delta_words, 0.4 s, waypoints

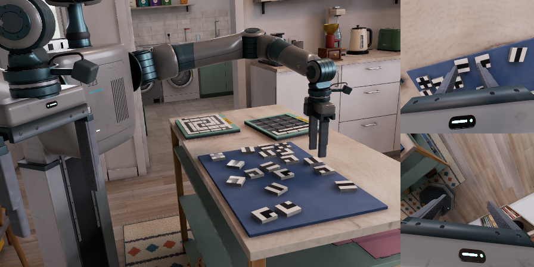R -227 250 480, 0 100 0, -45 0 -89, 128. L 353 444 1105, 0 100 1, 12 1 -99, 60. Base. Camera 509, -2 31 95, 100 7 0

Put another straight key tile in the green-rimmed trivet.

R right 0 L right 26 down 8 near 154 cw 7 B500500500
